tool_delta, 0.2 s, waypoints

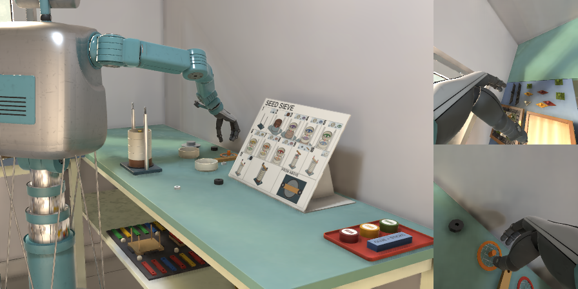R 44 437 2131, 0 100 0, 87 0 49, 38, tips 15 21 124, 24 73 125, 6 74 125. L -856 174 2189, 0 100 0, -28 0 -96, 96, tips 15 12 123, 24 -106 124, 7 -106 125. Base. Camera 1273, 0 21 98, 100 0 0

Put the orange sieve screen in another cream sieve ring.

R495509515499500501501t500500500i500500500m500500500 L500500500t500500500i500500500m500500500
